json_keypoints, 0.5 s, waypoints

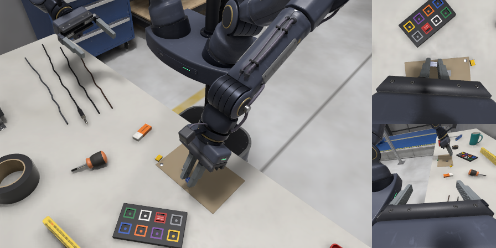R 456 -38 1036, -13 93 -36, 99 11 -6, 110. L 542 423 907, 45 -7 -89, -16 -99 0, 17. Camera 816 683 1486, -49 -48 -72, -70 72 0
{"right": {"points": [471.3, -149.2, 1078.9, 391.4, -45.5, 1040.3, 520.3, -30.9, 1031.9]}, "left": {"points": [488.0, 431.7, 1013.5, 538.8, 404.7, 906.6, 544.8, 441.2, 906.6]}}

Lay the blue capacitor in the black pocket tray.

{"right": {"points": [471.6, -149.1, 1078.8, 391.8, -45.4, 1040.2, 520.7, -30.8, 1031.9]}, "left": {"points": [623.2, 384.6, 1023.9, 679.8, 387.1, 916.8, 668.5, 418.2, 916.6]}}
